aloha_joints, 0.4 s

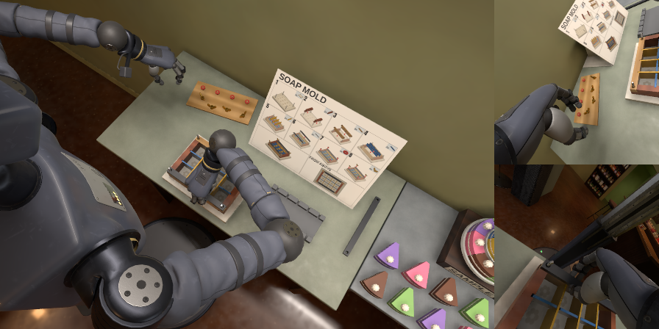R joints 56 17 -92 93 -88 92 64, 303 -31 77, -2 7 -100, -98 -20 1, 12, tips 14 33 124, 23 60 125, 5 61 125, -11 43 56, -22 42 51. L joints 41 82 -62 123 62 -40 17, 441 300 202, 0 0 -100, -87 50 0, 37, tips 15 -21 125, 23 -72 126, 6 -73 125, -10 -40 66, -21 -39 60. Torso joints 880. Base. Camera 200 -334 1054, 25 28 -93, 75 -66 1
[0.714, 1.427, -1.085, 2.142, 1.086, -0.697, 0.301, 0.38, 0.015, -0.021, 0.125, 0.023, -0.072, 0.126, 0.006, -0.073, 0.125, -0.010, -0.040, 0.066, -0.021, -0.039, 0.060, 0.969, 0.299, -1.614, 1.615, -1.536, 1.607, 1.115, 0.13, 0.014, 0.033, 0.124, 0.023, 0.060, 0.125, 0.005, 0.061, 0.125, -0.011, 0.043, 0.056, -0.022, 0.042, 0.051, 0.880, 0.000, 0.000, 0.000]

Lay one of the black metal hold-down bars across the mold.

[0.714, 1.427, -1.085, 2.141, 1.087, -0.697, 0.300, 0.38, 0.015, -0.021, 0.125, 0.023, -0.072, 0.126, 0.006, -0.073, 0.125, -0.010, -0.040, 0.066, -0.022, -0.039, 0.059, 0.969, 0.300, -1.613, 1.618, -1.536, 1.606, 1.116, 0.16, 0.014, 0.031, 0.124, 0.023, 0.063, 0.125, 0.006, 0.063, 0.125, -0.011, 0.043, 0.056, -0.022, 0.042, 0.051, 0.880, 0.000, 0.000, 0.000]
